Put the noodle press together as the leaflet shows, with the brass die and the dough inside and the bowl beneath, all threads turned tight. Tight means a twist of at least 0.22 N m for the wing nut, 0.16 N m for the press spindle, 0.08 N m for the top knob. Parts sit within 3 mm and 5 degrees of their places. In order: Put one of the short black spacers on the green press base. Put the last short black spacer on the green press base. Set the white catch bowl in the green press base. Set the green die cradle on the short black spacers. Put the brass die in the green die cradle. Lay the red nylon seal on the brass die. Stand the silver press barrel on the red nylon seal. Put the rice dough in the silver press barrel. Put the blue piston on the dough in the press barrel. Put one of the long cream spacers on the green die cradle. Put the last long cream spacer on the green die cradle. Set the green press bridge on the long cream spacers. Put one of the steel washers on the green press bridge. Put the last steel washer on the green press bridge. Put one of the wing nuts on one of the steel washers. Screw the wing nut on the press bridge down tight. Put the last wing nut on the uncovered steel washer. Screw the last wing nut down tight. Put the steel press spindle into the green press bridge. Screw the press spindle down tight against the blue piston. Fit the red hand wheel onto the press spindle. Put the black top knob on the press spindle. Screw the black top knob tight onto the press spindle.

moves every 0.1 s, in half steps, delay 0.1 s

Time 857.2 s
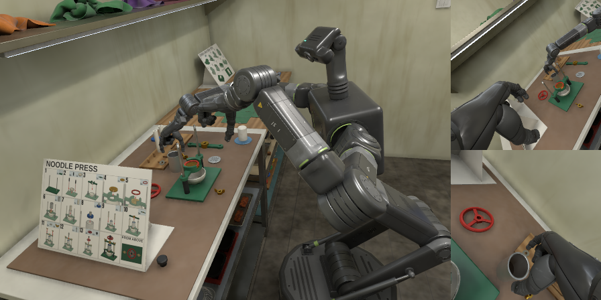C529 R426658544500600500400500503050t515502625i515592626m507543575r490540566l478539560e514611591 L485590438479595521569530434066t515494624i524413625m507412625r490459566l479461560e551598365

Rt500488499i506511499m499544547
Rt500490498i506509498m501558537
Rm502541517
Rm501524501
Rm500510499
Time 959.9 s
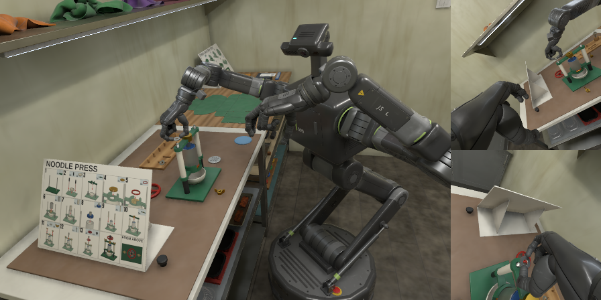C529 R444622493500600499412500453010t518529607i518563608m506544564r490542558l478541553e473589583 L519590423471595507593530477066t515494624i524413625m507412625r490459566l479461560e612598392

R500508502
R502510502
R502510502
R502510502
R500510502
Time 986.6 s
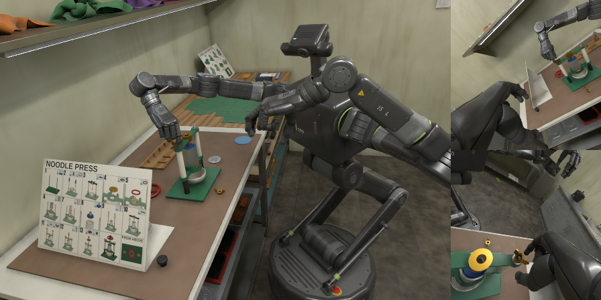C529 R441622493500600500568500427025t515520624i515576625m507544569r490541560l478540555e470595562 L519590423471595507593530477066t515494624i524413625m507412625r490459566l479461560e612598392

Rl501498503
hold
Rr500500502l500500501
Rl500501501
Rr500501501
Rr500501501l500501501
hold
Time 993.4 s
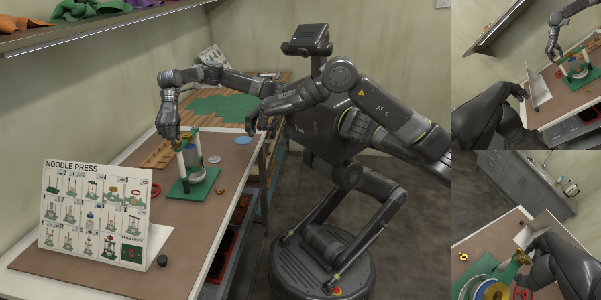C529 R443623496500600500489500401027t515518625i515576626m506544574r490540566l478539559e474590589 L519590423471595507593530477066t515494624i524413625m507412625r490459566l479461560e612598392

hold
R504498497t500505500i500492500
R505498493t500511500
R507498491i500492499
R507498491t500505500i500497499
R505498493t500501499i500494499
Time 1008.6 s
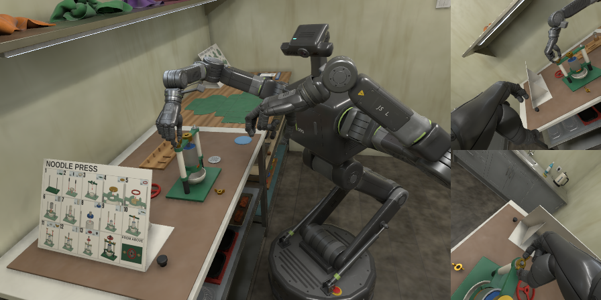C529 R444623493500600500469500405012t515528624i515566626m506543574r490540566l478539560e475586589 L519590423471595507593530477066t515494624i524413625m507412625r490459566l479461560e612598392

R502498502500540500500
R500498502500540500500
R500496502500540502500
R500498502500538502500t501502500i499500499e511472490
R500498502500538500500
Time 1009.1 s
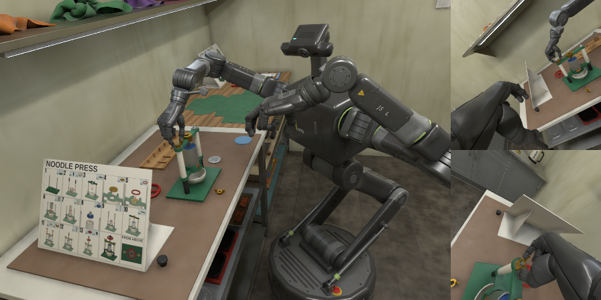C529 R444623493500600500438500421012t515527625i515565626m506543574r490540566l478539560e478581589 L519590423471595507593530477066t515494624i524413625m507412625r490459566l479461560e612598392

R501496504500540500500
R501498504500540500500
R500498502500538500500i499500500
R501498504500540500500e511474476
R501496504500540502500t503503499
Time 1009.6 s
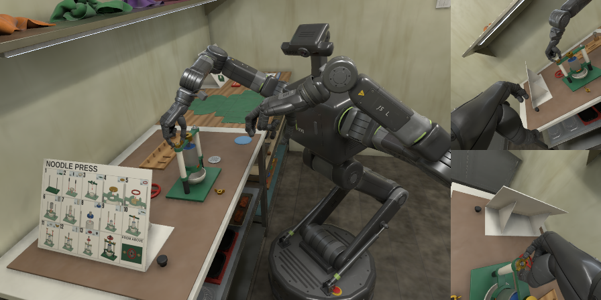C529 R444623492501600500415500447012t513527625i515566625m506543574r490540566l478539560e480575585 L519590423471595507593530477066t515494624i524413625m507412625r490459566l479461560e612598392

R501496504500540502500
R499498504500538500500t504503499i499500500
R499498504500526500500
R501496504500512500500i499501501
Rt503506499i500497499m500500498r500500499l501500499
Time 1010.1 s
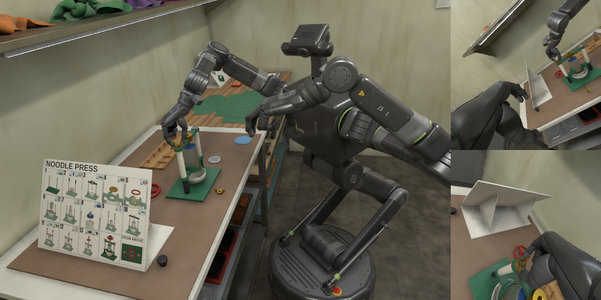C529 R444623492500600500404500473013t513527624i515566625m506543574r490540566l478539560e482570578 L519590422471595507593530477066t515494624i524413625m507412625r490459566l479461560e612598392

Rm500500497r500500497l501500497
Rt502505499i500497499m500500497
R501498504500498500500t503504500i500498500
R501498504500488500500t503500500i500501500m500499500r500500501l500500501
R501496504500480500500t502496500i499506500m500500502r500500502
R501496504500480500500t502494500i499508500l500500502e500504514
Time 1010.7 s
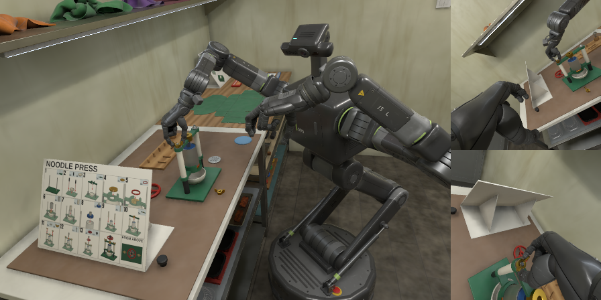C529 R444623493500600500405500470012t513527624i516565625m506543571r490540564l479539557e482570579 L519590423471595507593530477066t515494624i524413625m507412625r490459566l479461560e612598392

R500496502498486500500t501494500m500500502
Ri499504500m500500501r500500501l500500501
R502498502500498500500i500501500
hold
hold
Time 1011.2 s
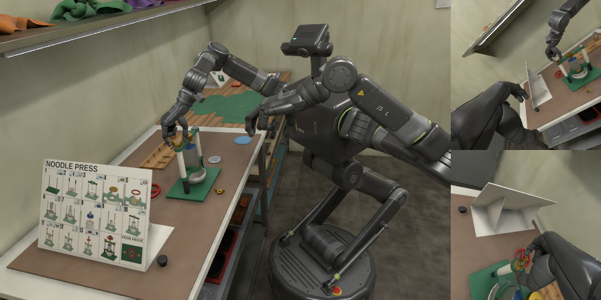C529 R444623493500600500408500461023t515521624i515573625m506543574r490540566l479539559e482571581 L519590423471595507593530477066t515494624i524413625m507412625r490459566l479461560e612598392

R502498502500478500500t500502500i500499500
R502498502500454500500t500505500i500496500
R501500504500444500500t500505500i500496500
R499498504498448500500t500505500i500496500
R500498502498466498500t500504500i500496500e494516515
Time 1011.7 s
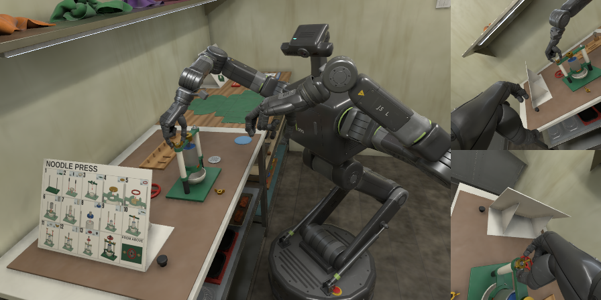C529 R444623493500600501424500435016t515525624i515570625m506543574r490540566l479539559e480576586 L519590423471595507593530477066t515494624i524413625m507412625r490459566l479461560e612598392

Rt500503500i500496500
R502498502500498500500t500501500i500499500
Rt500504499i500496499m500500499r500500498l500500499
Rt500501500i500498500m500500501r500501500l501500500
Rt500502500i500497500m500501500
Rt500502500i500497500m500500498r500500498l500500498
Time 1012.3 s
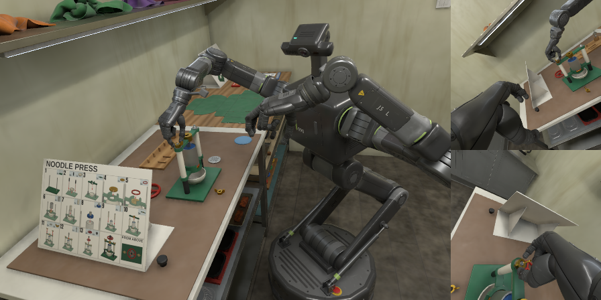C529 R444623493500600500431500427009t515530624i515565625m507543574r490540565l479539559e479578588 L519590423471595507593530477066t515494624i524413625m507412625r490459566l479461560e612598392

R502498502t500504499i500497499m500500497r500500497
Rt500499500i500501500m500500501r500500501l500500501
Rt500498500l500500502
Rt500497501
R500498502500516500500i499501500
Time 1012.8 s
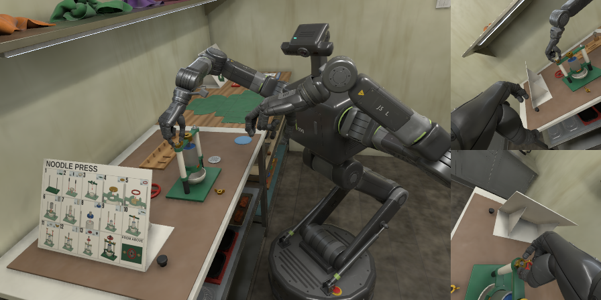C529 R444623493500600500431500427009t515530624i516564625m507543574r490541566l479539559e479578588 L519590423471595507593530477066t515494624i524413625m507412625r490459566l479461560e612598392

R500498502500546500500t500499500
R502496502500562500500
R502496502500558502500
R502498502500546502500e511472466
R500500502500542500500
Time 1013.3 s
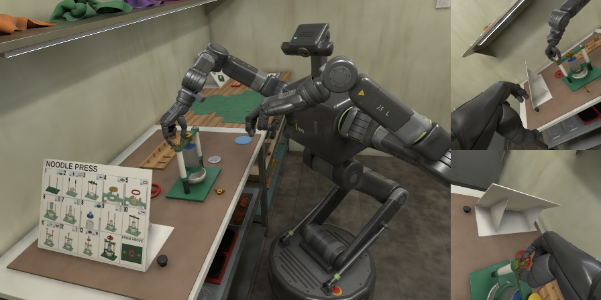C529 R444623493500600500408500460011t514528624i515565625m507544574r490541566l478539559e481572582 L519590423471595507593530477066t515494624i524413625m507412625r490459566l479461560e612598392

R501498504500540500500
R501498504500538500500t503501500
R501498504500538500500
R501498506500540500500t505501500i499500500e511482460
R501498506502534500500t507502500
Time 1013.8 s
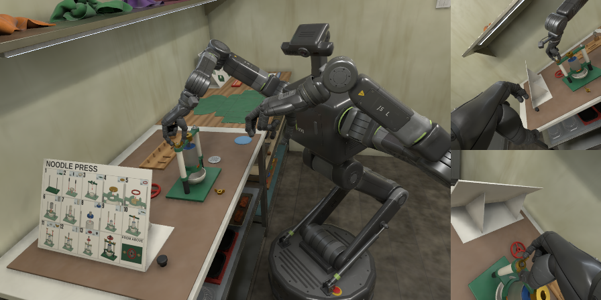C529 R444623492500600499400500493012t511527624i516565625m507544574r490541566l478539559e483568574 L519590422471595507593530478066t515494624i524413625m507412625r490459566l479461560e612598392

R501498506502524500500
R503498506500518500500t509502500
R501498506500516500500t509503500
R501498504500514500500t509503500i498500500
R501498504500514500500t510503500
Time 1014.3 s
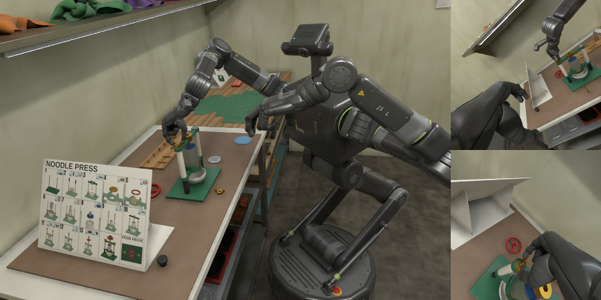C529 R444623492500600500401500512013t511527624i516566625m507544574r490541566l478539559e484565568 L519590423471595507593530477066t515494624i524413625m507412625r490459566l479461560e612598392

R503498504500514500500t511503500
R501498504500496500500t512504500
Rt513504500i497499500
hold
R500498502t512504500
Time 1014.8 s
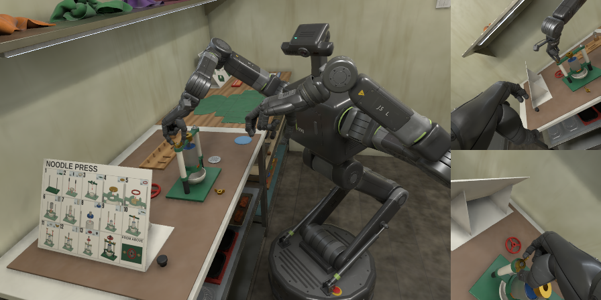C529 R444623493500600500401500513013t513527625i515566626m507544574r490541566l478539559e484566568 L519590423471595507593530477066t515494624i524413625m507412625r490459566l479461560e612598392

hold
R502498502500500500500t513501499i498503500
R503500504500490500500t513496499i497508500
R501500504500484500500t513495499i497510499
R500498502500484500500t513494499i498510499
R502496500500488500500t511494500i498509500
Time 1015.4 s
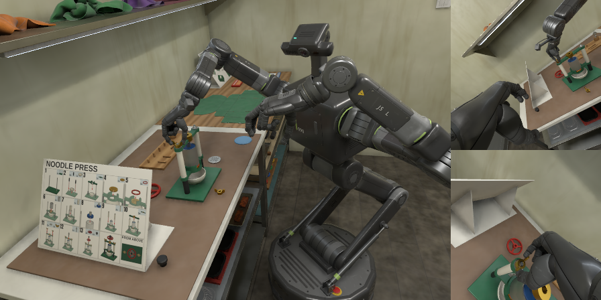C529 R444623493500600501400500504018t517525624i514572625m507544574r490541566l478539559e484566570 L519590423471595507593530477066t515494624i524413625m507412625r490459566l479461560e612598392

Ri500501500
Rt505497500i501497500
hold
Rt493501500
Rt491502500
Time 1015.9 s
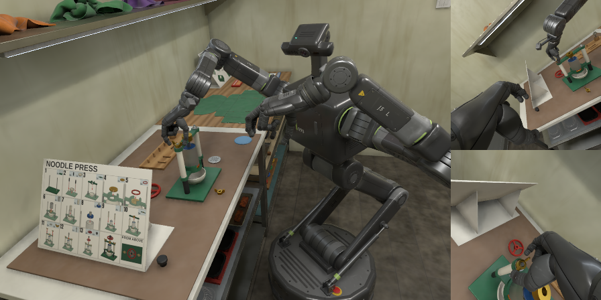C529 R444623492500600500400500500025t525519624i515574625m507544574r490541566l478539559e483567571 L519590422471595507593530478066t515494624i524413625m507412625r490459566l479461560e612598392

Rt491502500
R499498506t494502500
hold
hold
hold
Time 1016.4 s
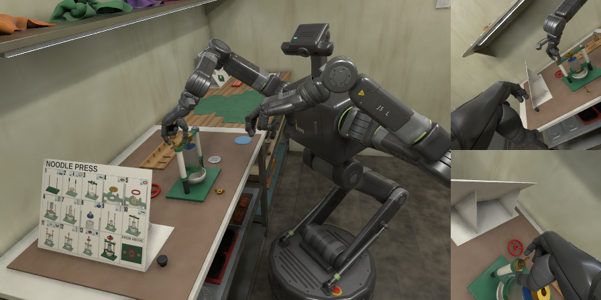C529 R444623493500600500400500500023t514521624i515574625m507544574r490541566l478539559e483567571 L519590423471595507593530477066t515494624i524413625m507412625r490459566l479461560e612598392

R506474503498496500500t501500500
R514452502498490500500e514484512
R539448503500480500500e517480522
R567466503500470500500t500502500i500498500e516482530
R583496501500466500500i501498500r500500499
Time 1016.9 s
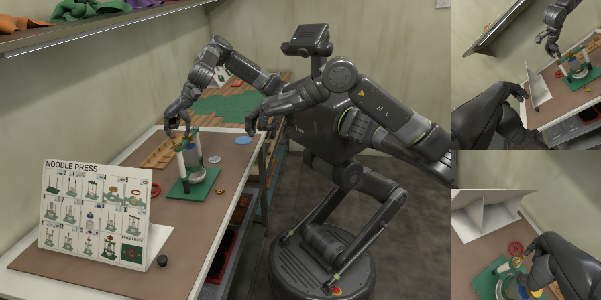C529 R449615493500600500401500490023t515521624i515573625m507544574r490541566l478539559e486564574 L519590423471595507593530477066t515494624i524413625m507412625r490459566l479461560e612598392

R585524500500464498500t500503500i501496500m500500498r500500497l501500498
R575552500500462498500t500499500i500501500m499500500r500499500l501500500
R563568499500462498500t500503500i500497500m500500499r499500500l500500499
R551580501500464500500t500500501i500499500m500500501r500500502l500500501e482528517
R543586502500464500500t500503500i500497500r500501500e480532515
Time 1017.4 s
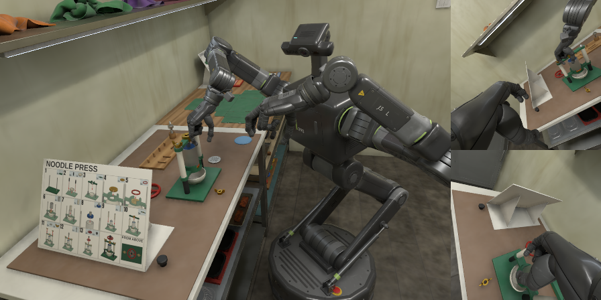C529 R468626492500600500409500458018t515524624i515571625m506544573r490540565l479539559e485566581 L519590423471595507593530477066t515494624i524413625m507412625r490459566l479461560e612598392

R533590504500462498500t500499500i499500500r500500501e476540513
R525592505500462498500e471548512
R519594503498462500500i500501500e471552510
R515596504498464500500e471558508
R508594503500464500500e473558506
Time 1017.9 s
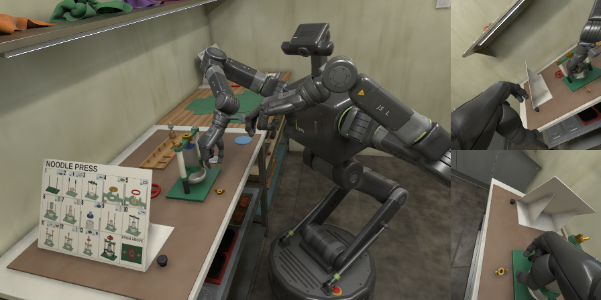C529 R475651492500600500428500430019t515523624i515570625m506544574r490540566l479539559e478577584 L519590423471595507593530477066t515494624i524413625m507412625r490459566l479461560e612598392

R506592503500464500500e476556503
R505582503498468500500e480552505
R502566502498476500500
R500536502
R500512502500496500500
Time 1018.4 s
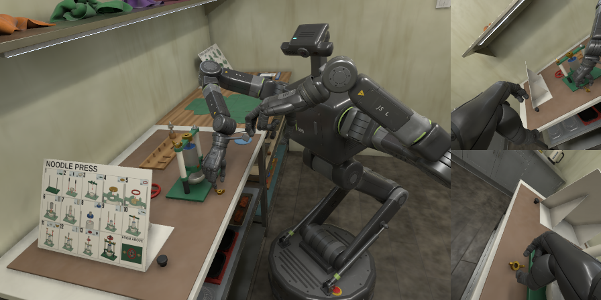C529 R476672492500600500450500414019t515523624i515570625m506544574r490540566l479539559e473590584 L519590423471595507593530477066t515494624i524413625m507412625r490459566l479461560e612598392

hold
hold
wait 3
R500498500
hold
R502498500
